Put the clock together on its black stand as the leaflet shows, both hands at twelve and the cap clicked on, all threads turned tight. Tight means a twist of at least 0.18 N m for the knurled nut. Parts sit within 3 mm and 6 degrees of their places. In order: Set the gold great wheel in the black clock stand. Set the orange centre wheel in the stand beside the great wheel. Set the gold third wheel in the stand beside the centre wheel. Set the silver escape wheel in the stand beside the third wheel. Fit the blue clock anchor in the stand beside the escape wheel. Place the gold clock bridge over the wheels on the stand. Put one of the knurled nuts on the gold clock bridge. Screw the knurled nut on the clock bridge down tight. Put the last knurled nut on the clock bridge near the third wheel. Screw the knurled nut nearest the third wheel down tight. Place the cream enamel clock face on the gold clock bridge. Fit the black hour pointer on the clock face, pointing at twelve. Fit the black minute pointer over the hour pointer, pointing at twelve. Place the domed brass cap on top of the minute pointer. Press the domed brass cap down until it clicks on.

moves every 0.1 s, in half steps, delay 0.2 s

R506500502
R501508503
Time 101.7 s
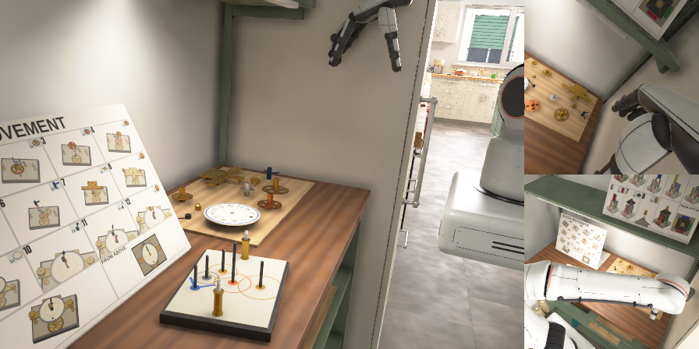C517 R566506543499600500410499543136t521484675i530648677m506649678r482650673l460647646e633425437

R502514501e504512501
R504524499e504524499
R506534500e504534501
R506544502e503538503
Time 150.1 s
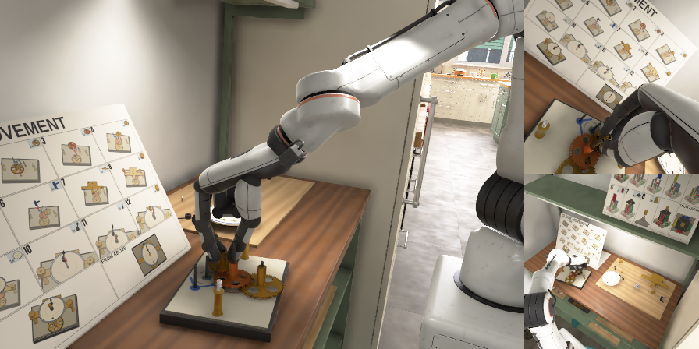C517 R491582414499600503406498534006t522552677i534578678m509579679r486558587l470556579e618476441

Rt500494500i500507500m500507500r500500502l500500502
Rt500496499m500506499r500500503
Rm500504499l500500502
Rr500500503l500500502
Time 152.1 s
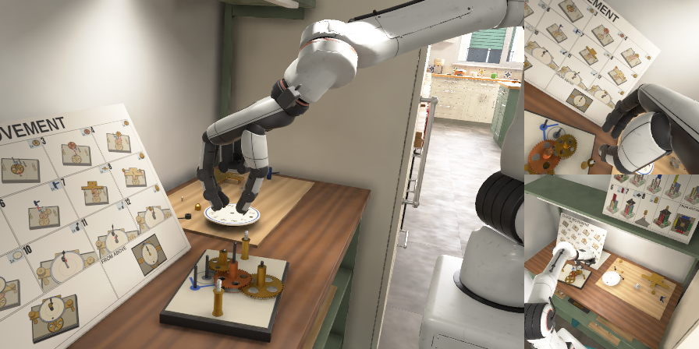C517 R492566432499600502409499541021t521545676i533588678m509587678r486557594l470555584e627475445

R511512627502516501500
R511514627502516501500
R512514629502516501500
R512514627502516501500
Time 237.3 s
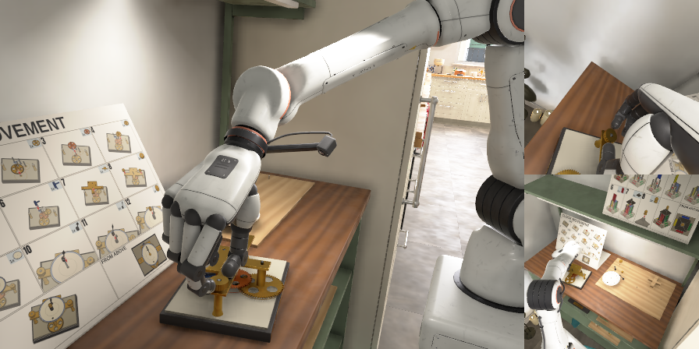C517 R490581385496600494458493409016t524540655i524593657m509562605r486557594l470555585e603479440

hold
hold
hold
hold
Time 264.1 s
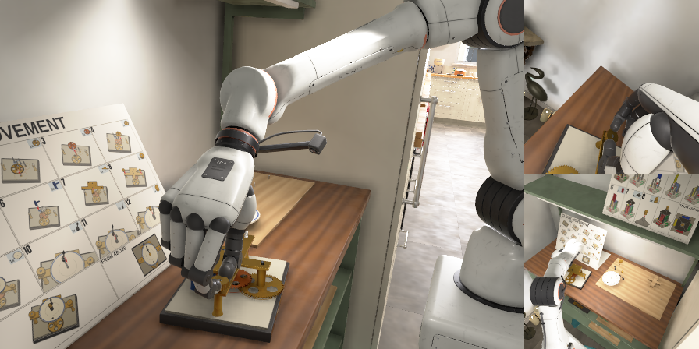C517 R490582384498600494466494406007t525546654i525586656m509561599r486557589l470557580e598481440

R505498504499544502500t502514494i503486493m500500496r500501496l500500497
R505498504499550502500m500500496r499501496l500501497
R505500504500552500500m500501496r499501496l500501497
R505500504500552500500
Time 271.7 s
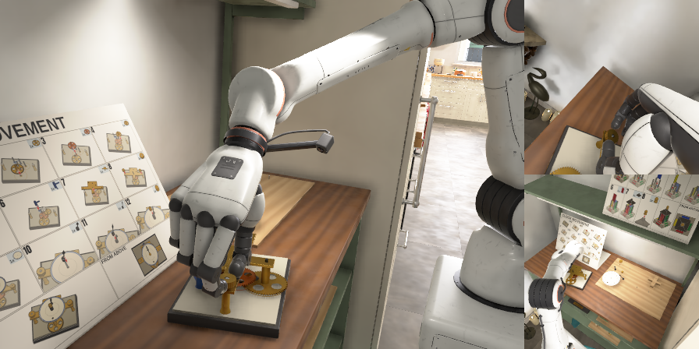C517 R493582386498600494466494406013t526543654i525593657m509562605r486557594l469555584e601480441

R501500503
Rt500505500i500495500
R501500503t500498500i500499500
R501500503500508500500t501503498i501494497m500500499r500500499l501500499
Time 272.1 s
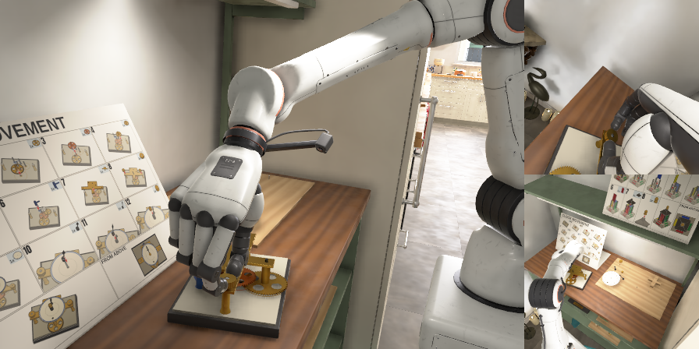C517 R493582386498600494466494406009t524545655i525590657m509562605r486557594l469555584e601480441

R503500503500524500500t501509495i502489494m500500496r500500496l501501496
R506500502498540499500t502514493i503485492m500500495
R506498502497550501500t502513495i503486494m500500495r500500496l501501496
R506498502499554502500t503514495m500500495r500500496l501501497
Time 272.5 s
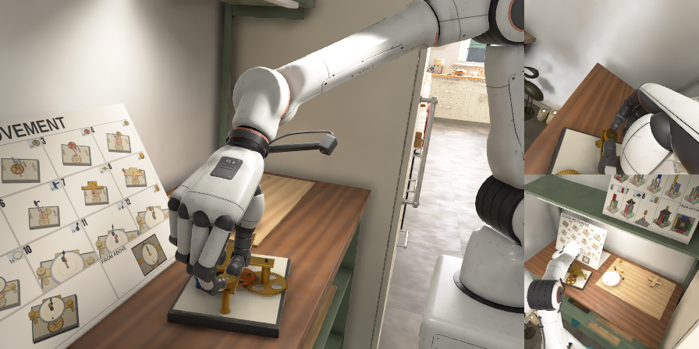C517 R493582386498600495455494411007t524546654i525587656m509562602r486557591l470556582e603479441

R508498503501552503500m500500496r499500496l501501497
R506498502501542503500m500500496r499501496l500501497
R508500501500534500500m500500496r500501496l500500497
R508500501500532500500m500500496r500501496l500501497
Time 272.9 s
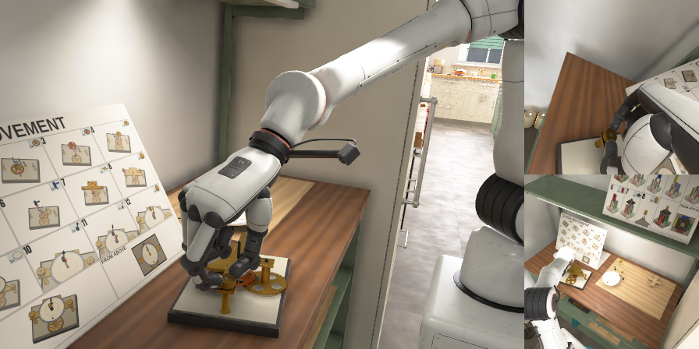C517 R493582386496600496426494433006t521547654i526586655m509562596r486557586l470557578e613477441

R508500501502532501500t507514493i501487495m500501496r500501496l500501497
R508502501502532501500
R508502501502530501500m500502498r499502498l500501498
R506502500500530500500
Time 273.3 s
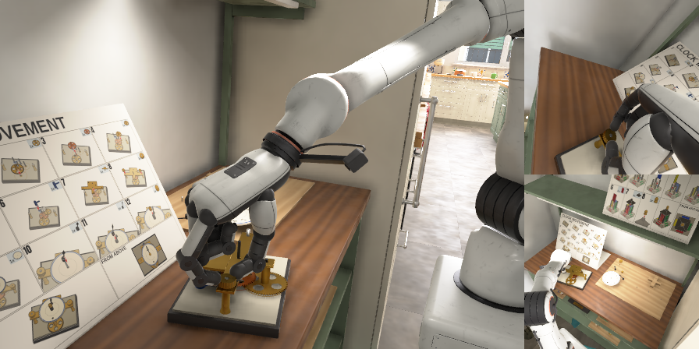C517 R493581387495600497412494453006t520547654i526586655m509562591r486558581l469559574e617476441

R509504499500530500500
R509504499502530501500t509515493i502489496m500500499r500502499
R509504499502530501500
R510504497501536498500
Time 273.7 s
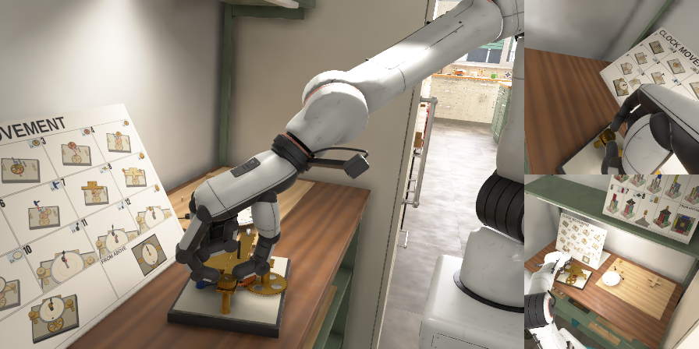C517 R493581387494600497404494473007t520547654i526585655m509564589r485560580l469560572e619476441

R510504497501540498500
R508504496502526501500
R508504494502510501500
Rt512515492
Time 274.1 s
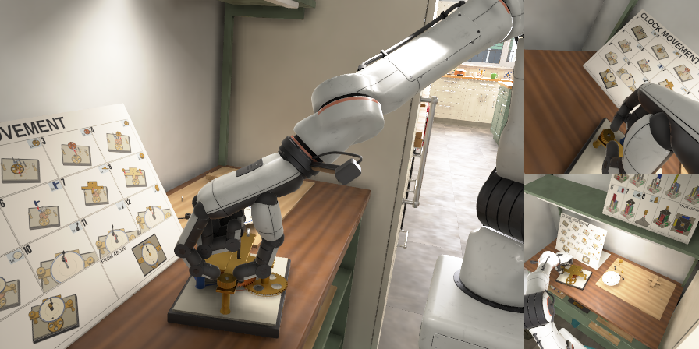C517 R493581388494600499400494497006t519547655i526585655m509564589r486561579l469560572e619476440

hold
Rt509511495i501492498
Rt503504498i500497499
Rt500499500i500501500
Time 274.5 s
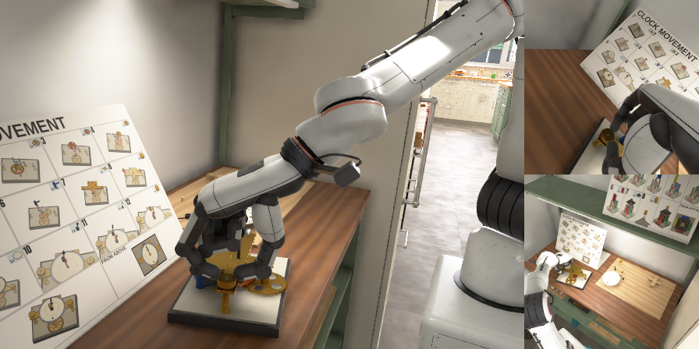C517 R493581388494600500400494499006t519547655i526585655m509564589r486561579l469560572e619476440

Rt500498500
Rt500497500i500502500
Rt500497500i500501500
Rt501493501i499504500m500499503r500499502l500499502
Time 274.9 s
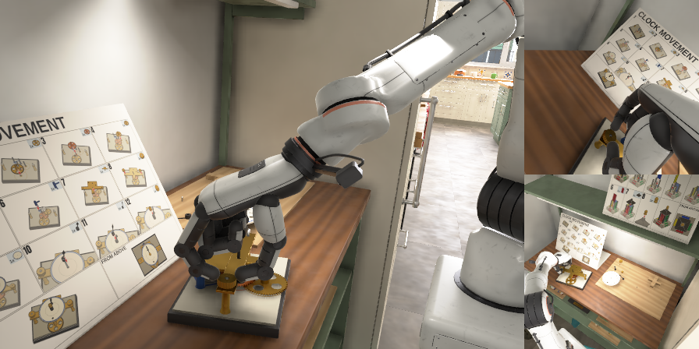C517 R493581386494600499400494499009t518546655i526588655m509564589r486561579l469560572e619476440

Rt504495500i499506501m500499508r500500505
Rt505497500i499505501m500497510r500499506l501497507
Ri500501501m500499510r500495506l501499504
Rt502501500m500500508r500496506l501498507
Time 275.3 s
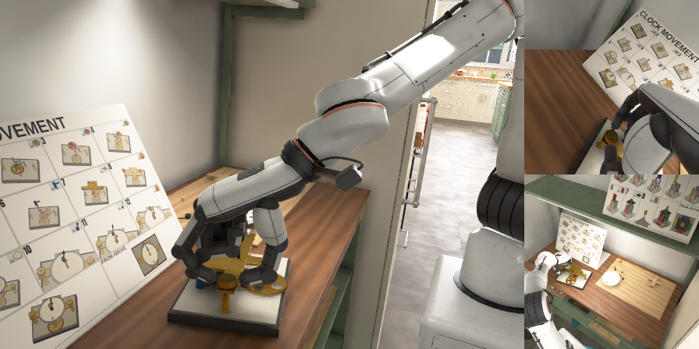C517 R493582386494600500400494499017t521540655i525593655m509562594r486561583l469558574e618476439

Rr500501505l501499506
Rt501501500m500500503r500501505l501498504
Rt501500500r500500503l500500502
Rm500500501l500500501
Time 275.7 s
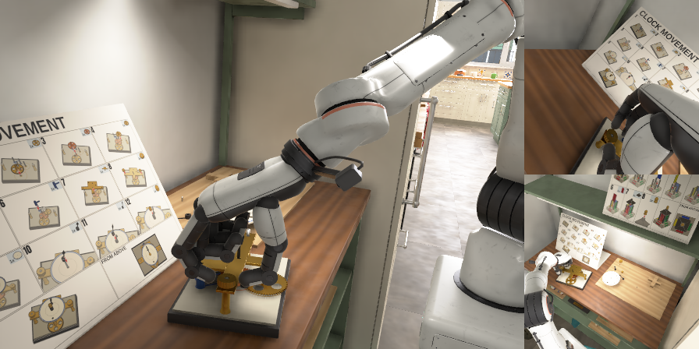C517 R493582387494600500400494499016t523540655i525593656m509562604r486558591l470556583e618476440

R504498501r500500501
R504488501r500500501
R504472501i499500500
R504446501
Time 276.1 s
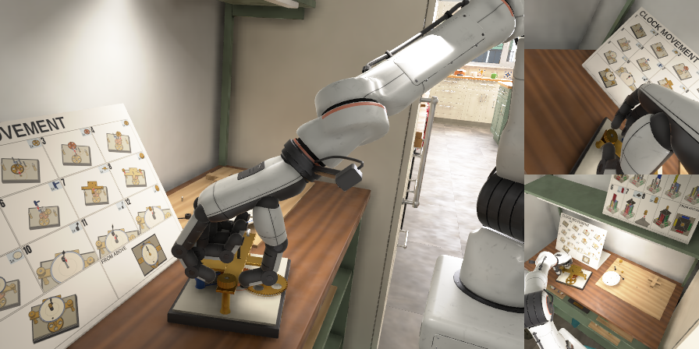C517 R493581387494600500400494499016t524540655i525593656m509561605r486557593l469555584e618476440

R504428508500502500500t500499500i500501500
R501430534500508500500i500501500
R497450563500514500500
R495486594500520500500
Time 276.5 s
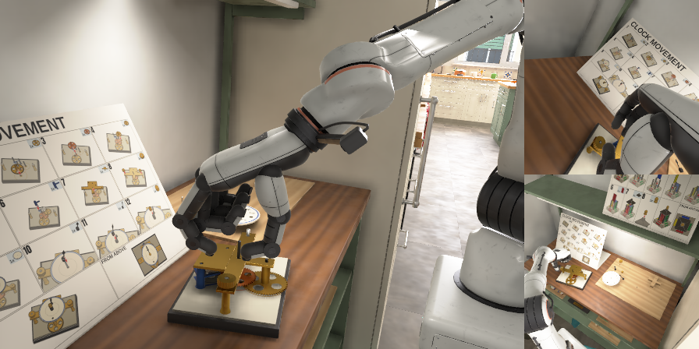C517 R493569388493600500400493500016t524540655i524593656m509561605r486557594l469555584e622475442

R493518610500524500500
R491536622501526498500
R490536619503526499500
R483534621502528501500
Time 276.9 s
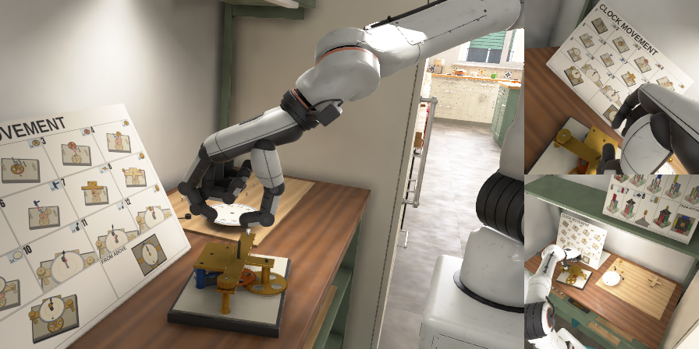C517 R491568408494600500401494515017t524539655i524594656m509562605r486557594l469556584e627475445

R475534619502528501500
R465532617504526501500
R456528612504522501500
R443526607502518501500
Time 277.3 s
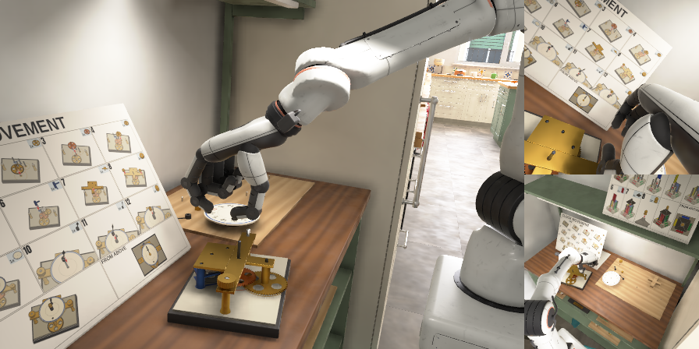C517 R486575433495600501406495535017t524539655i524594656m509562605r486557594l469556584e625475445

R434524604502516501500
R425520599503514503500
R419516590503512503500
R414516588503512503500
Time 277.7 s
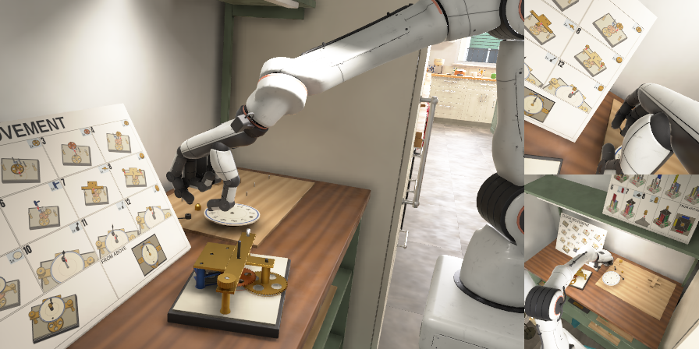C517 R473580456496600501412496547017t524539655i524594656m509562605r486557594l469556584e611477445

R414518582503512503500
R423516575503510503500
R437514565503508503500
R459516543502506505500
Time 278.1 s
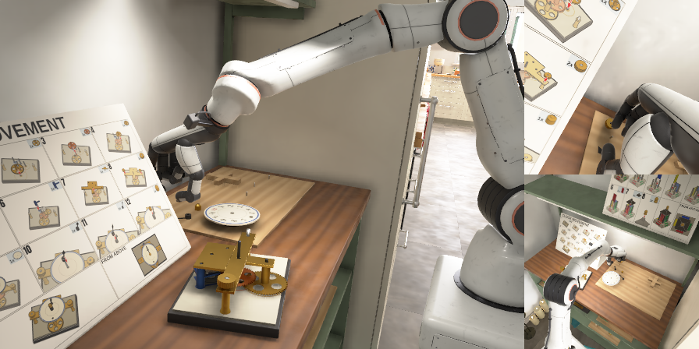C517 R455584474496600502416496554017t524539655i524594656m509562605r486557594l469556584e593483450

R482518521
R493512508
hold
hold
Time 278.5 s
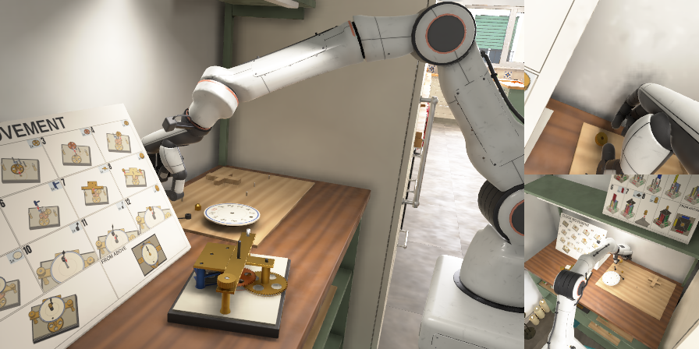C517 R447587482495600503418495557017t524539655i524594656m509562605r486557594l469556584e583489453

hold
R504500501500500500500
hold
R502504501
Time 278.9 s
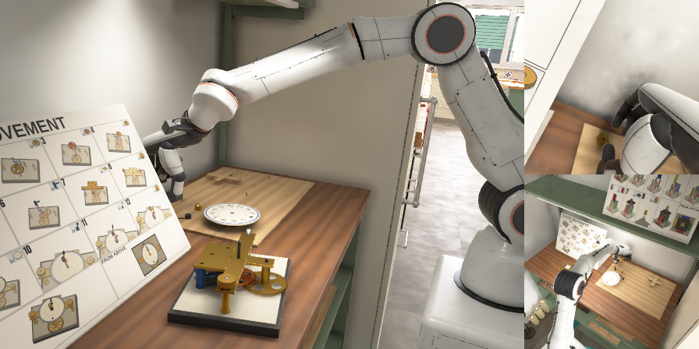C517 R446587482495600503418494556017t524539655i524594656m509562605r486557594l469556584e582489453

R500510500
R500520500500502500500
R499532502
R499534502
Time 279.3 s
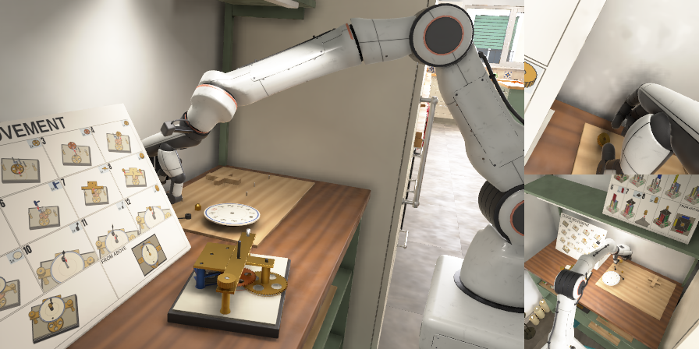C517 R446588482495600503418494557017t524539655i524594656m509562605r486557594l469556584e582490453

R502528501
R504514501
hold
hold
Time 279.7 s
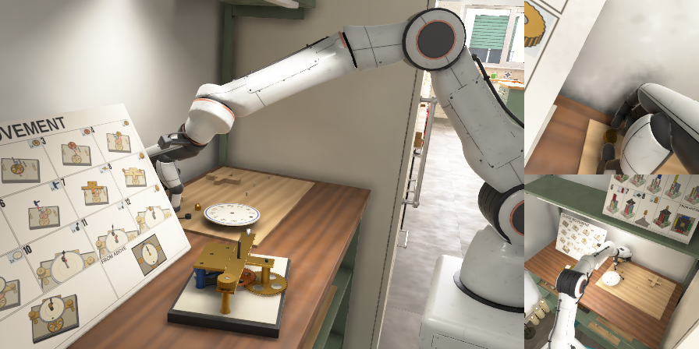C517 R445595482495600503418494557017t524539655i524594656m509562605r486557594l469556584e579492453

hold
Rt500506500i500495500
hold
Ri500495500
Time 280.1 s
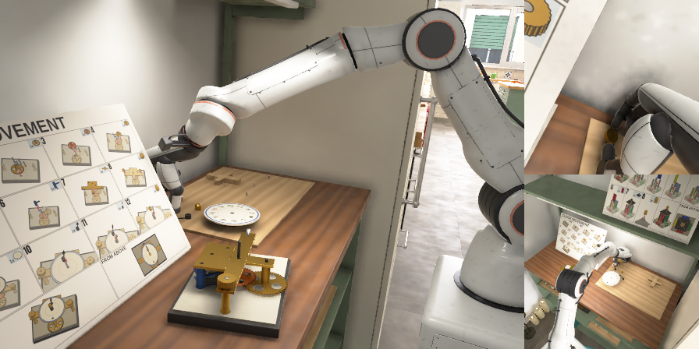C517 R445595482495600503418494557017t524540655i524594656m509562605r486557594l469556584e579492453

Ri500495500
Rt500497500i500499500
Rt500499499i500498499m500500499r500500499l501500499
Rt501501498i501498498m500499495r500500496l501501496
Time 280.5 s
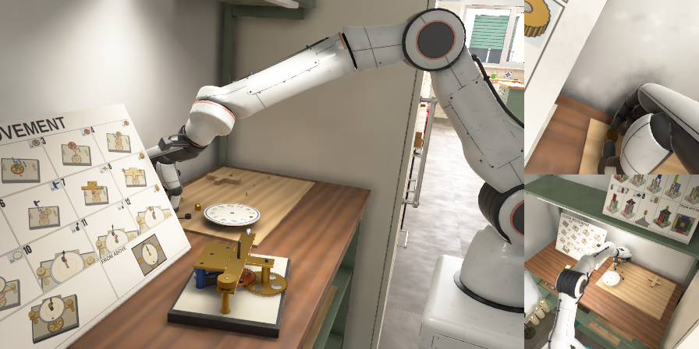C517 R445595482495600503418494557009t524545655i525589657m509561605r486557594l469556584e579492453

hold
Rt500504499i500496499m500500495r500500496l501501496
Rt500503500m500500495r500500496l501501497
Rr500500496l500501497
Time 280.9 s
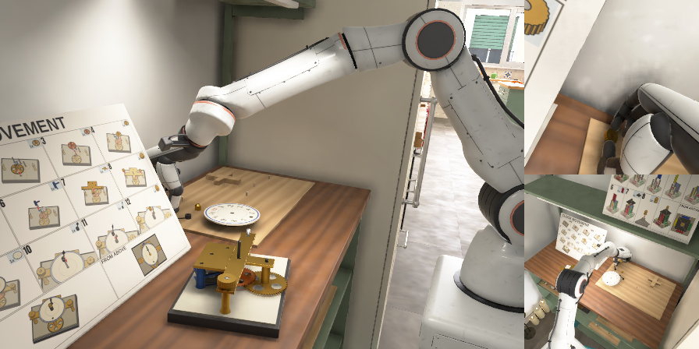C517 R445595482495600503418494557009t525544654i525588656m509561600r486557590l470556581e579492453

Rt500503499i501496499m500500496r500501496l500501497
R504498501t500504499m500501496r500501496l500501497
R504492501l500501497
R504484501m500502498r499501498
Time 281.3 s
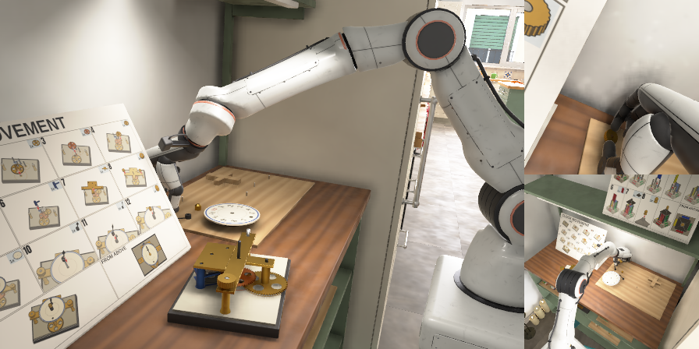C517 R445595482495600504418494557009t524544654i525587656m509561595r486558585l470558577e579492453

R504480501
R504478501m500501499r499502499
R502478501
R504482501
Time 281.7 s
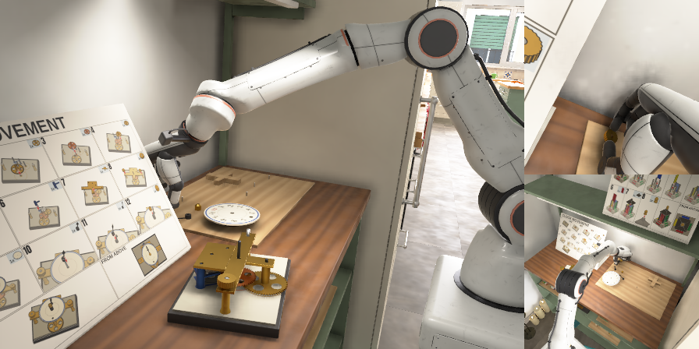C517 R445592482495600504418494557010t524544654i525587657m509563592r486559582l469559574e580491453

hold
R504500501
hold
hold
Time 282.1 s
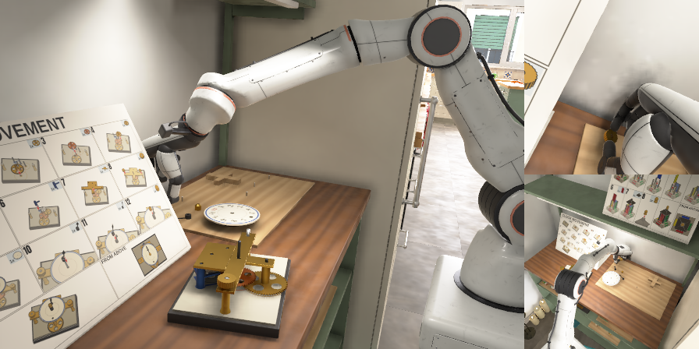C517 R445589482495600503418494557010t524544654i525587657m509563592r486560582l469559574e581490453

hold
hold
R503498499
hold
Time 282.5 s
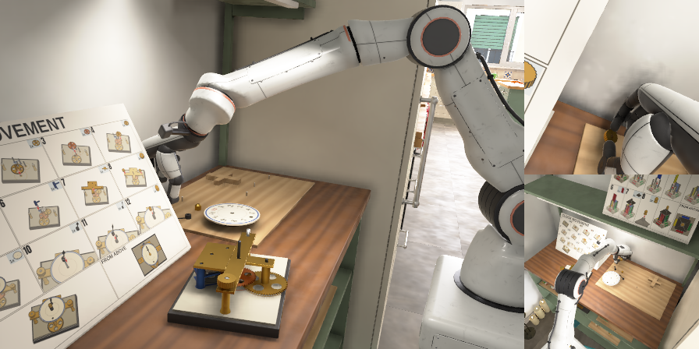C517 R445589482495600503418494557010t524544654i525587657m509563592r486560582l469559574e581490453

hold
hold
R507490498500498500500
R515482493500492500500
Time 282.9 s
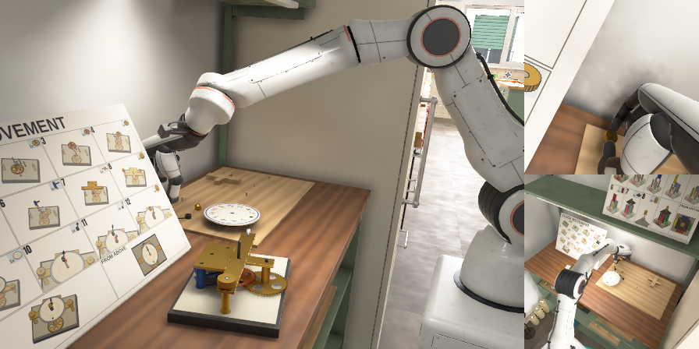C517 R445589481495600504418494557010t524544654i525587657m509563592r486560582l469559574e580490453

R531480477500476500500
R547484463500462500500
R554486462500458500500
R551488463498458499500
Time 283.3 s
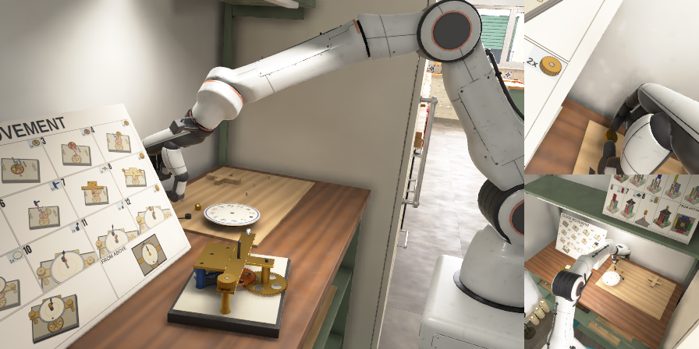C517 R449586478495600503412494547010t524544654i525587657m509563592r486560582l469559574e585488452

R549490464498460499500
R548490466498460499500
R548488466496460499500
R548488466496460499500
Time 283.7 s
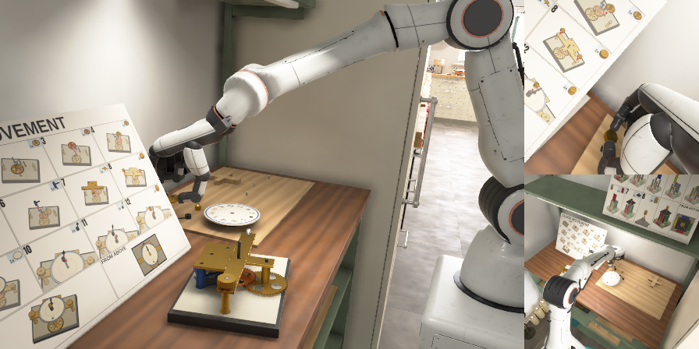C517 R459583469494600503402493518010t524544654i525587657m509563592r486560582l469559574e596482451

R549490464496458499500
R550490460496456499500
R551488457496452499500
R556486454496446499500
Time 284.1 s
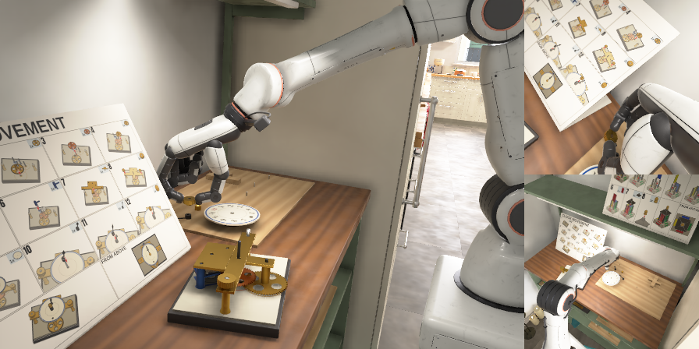C517 R469581461494600501401494487010t524544654i525587657m509563592r486560582l469559574e604479451

R560484451496440499500
R557482448496436499500
R555484447496436499500
R552486448497436497500
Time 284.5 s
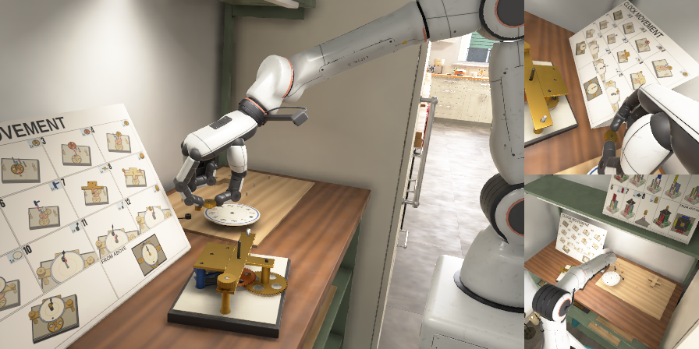C517 R480578450493600498415493448010t524544654i525587657m509563592r486560582l469559574e609478451

R550484450497434497500
R544486452497434497500
R542488453497436497500
R538496458495442496500
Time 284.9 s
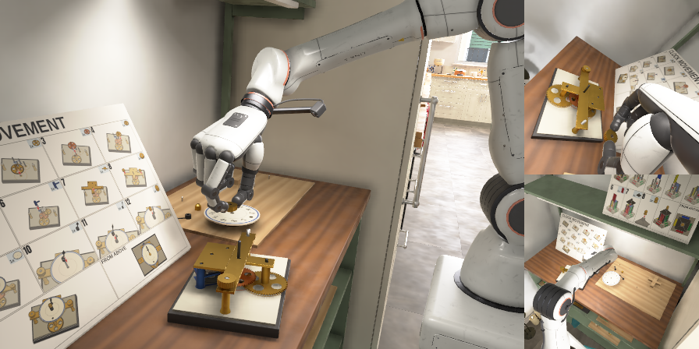C517 R490574438494600496449493414010t524544654i525587657m509563592r486560582l469559574e608478451

R532504469498454495500
R522516480498470495500
R513522488
R508520494
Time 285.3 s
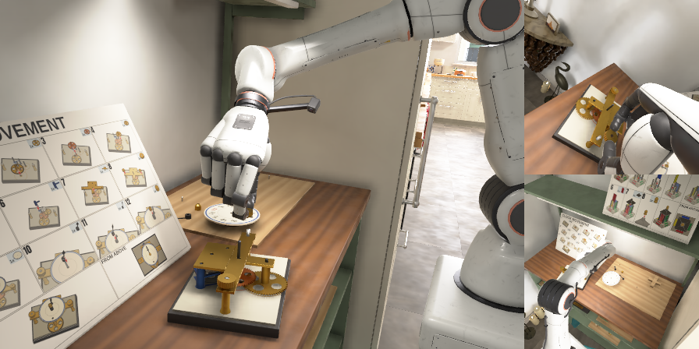C517 R497573430496600493482493402010t524544654i525587657m509563592r486560582l469559574e602479451

hold
hold
hold
hold
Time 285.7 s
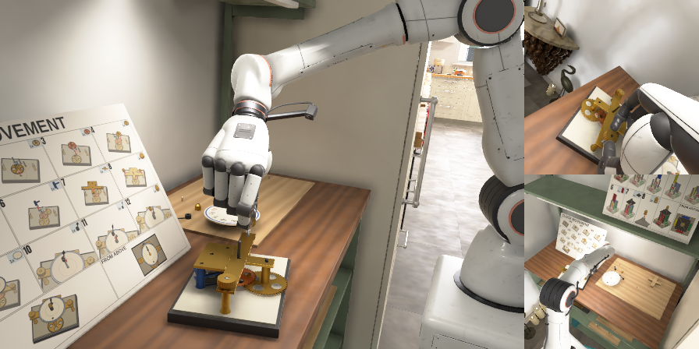C517 R498577428498600492487492401010t524544654i525587657m509563592r486560582l469559574e600480451

hold
R505504504
R507508505
R506510502
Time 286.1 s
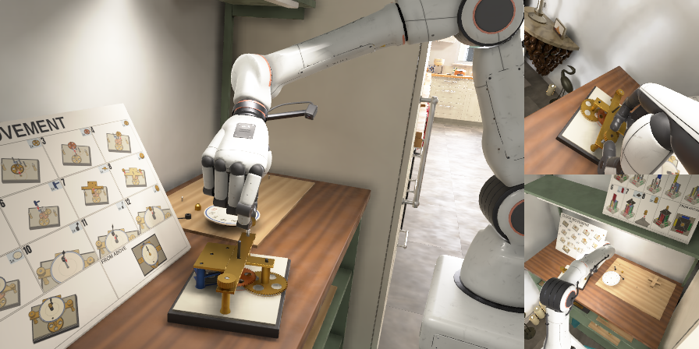C517 R498577428499600492487492401010t524544654i525587657m509563592r486560582l469559574e600480451

R504510501
R504512501499500502500
R504512501
R504508501
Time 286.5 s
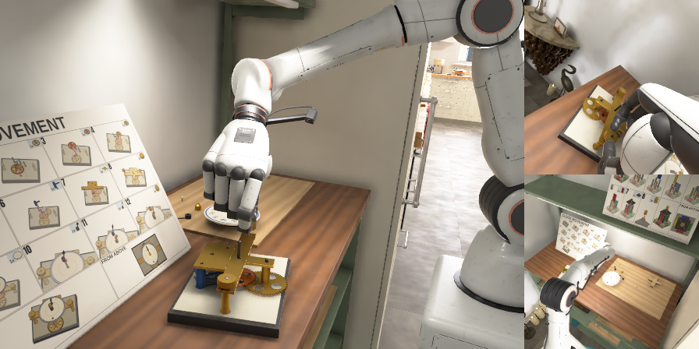C517 R499579428499600492487492401010t524544654i525587657m509563592r486560582l469559574e599480451

Rt501504499
hold
hold
R503500503500520500500t502505498i501494498m500500499r500501499
